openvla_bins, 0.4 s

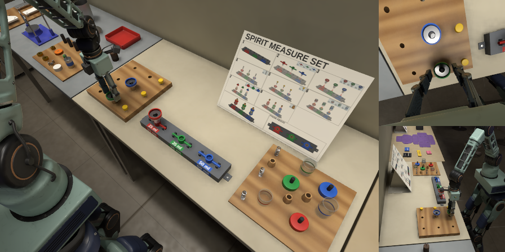R -315 -135 969, 7 62 79, 75 49 -45, 63. Base. Camera 1587, -6 -62 -78

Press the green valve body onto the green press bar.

129 128 128 128 128 128 42 128 128 128
